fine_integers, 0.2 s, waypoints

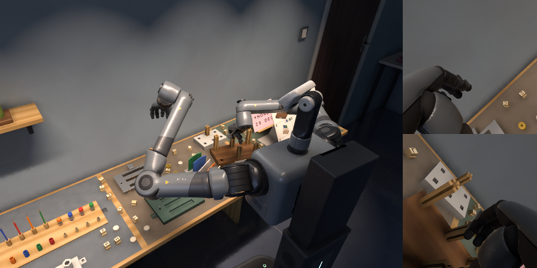R 515 -112 142, -1 -34 -94, 100 -6 1, 42, tips 16 17 123, 26 76 125, 6 76 124, -13 40 65. L 564 269 334, 0 0 -100, -100 0 0, 96, tips 17 13 122, 29 -106 123, 6 -107 125, -18 -107 121. Base. Camera -445 654 1012, 71 -41 -57, -48 -88 2
51525,-11222,14238,20912,19717,-3493,4194,1626,1724,12311,2616,7566,12458,560,7570,12446,-1312,4007,6537,56438,26884,33432,-22213,22215,1,9600,1683,1263,12196,2906,-10597,12349,560,-10689,12459,-1799,-10703,12099,0,0,0

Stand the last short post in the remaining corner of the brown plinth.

55885,-10332,16409,20528,20071,-3426,4196,1636,1662,12314,2622,7580,12456,560,7615,12443,-1332,4015,6583,56492,26893,33394,-22220,22215,4,9600,1683,1262,12196,2906,-10597,12349,560,-10689,12459,-1799,-10703,12099,-15,0,-1
